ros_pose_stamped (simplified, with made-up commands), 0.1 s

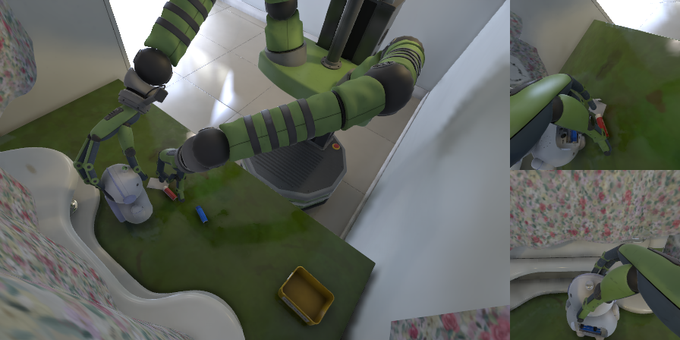R 880 -80 142, 38 45 -81, 91 -32 25, 70, tips 20 3 147, 24 86 144, 5 90 144. L 798 -46 30, 31 -2 -95, 7 100 0, 43, tips 16 0 145, 15 -82 144, 7 -33 80. Camera 975 293 644, -50 -28 -82, -61 78 11
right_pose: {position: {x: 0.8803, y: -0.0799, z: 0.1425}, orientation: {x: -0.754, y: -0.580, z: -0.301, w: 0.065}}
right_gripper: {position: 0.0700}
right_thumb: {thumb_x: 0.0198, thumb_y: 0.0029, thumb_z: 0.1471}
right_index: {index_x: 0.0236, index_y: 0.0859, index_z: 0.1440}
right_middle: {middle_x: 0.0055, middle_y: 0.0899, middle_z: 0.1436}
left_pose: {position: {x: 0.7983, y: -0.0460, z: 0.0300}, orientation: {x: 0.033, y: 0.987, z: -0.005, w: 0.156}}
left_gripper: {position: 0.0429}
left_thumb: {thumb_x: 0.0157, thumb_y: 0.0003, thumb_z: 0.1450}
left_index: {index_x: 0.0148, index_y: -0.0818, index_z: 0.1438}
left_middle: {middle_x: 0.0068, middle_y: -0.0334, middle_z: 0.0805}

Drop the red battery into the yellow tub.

right_pose: {position: {x: 0.8803, y: -0.0799, z: 0.1423}, orientation: {x: -0.754, y: -0.580, z: -0.301, w: 0.065}}
right_gripper: {position: 0.0550}
right_thumb: {thumb_x: 0.0217, thumb_y: 0.0519, thumb_z: 0.1462}
right_index: {index_x: 0.0210, index_y: 0.0517, index_z: 0.1357}
right_middle: {middle_x: 0.0054, middle_y: 0.0698, middle_z: 0.1387}
left_pose: {position: {x: 0.8026, y: -0.0472, z: 0.0190}, orientation: {x: 0.026, y: 0.987, z: -0.002, w: 0.156}}
left_gripper: {position: 0.0426}
left_thumb: {thumb_x: 0.0154, thumb_y: 0.0003, thumb_z: 0.1445}
left_index: {index_x: 0.0150, index_y: -0.0817, index_z: 0.1435}
left_middle: {middle_x: 0.0065, middle_y: -0.0339, middle_z: 0.0804}
